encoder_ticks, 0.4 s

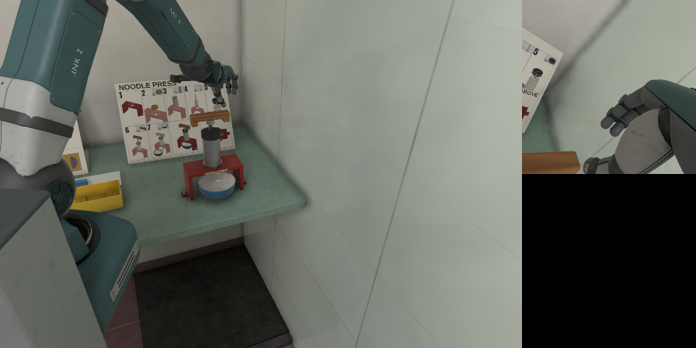R joints 18 29 108 -17 0, 689 -183 1148, 38 -12 -92, 87 -28 40, 40, tips 15 19 124, 21 74 125, 4 75 125. Torso joints 761. Base. Camera -315 -331 1525, 84 3 -54, 5 -100 2
2248,2376,3273,1854,2048,40,15,19,124,21,74,125,4,75,125,761,0,0,2048

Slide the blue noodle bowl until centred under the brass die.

2267,2350,3374,1802,2047,18,16,39,121,21,60,123,4,64,124,761,0,0,2048
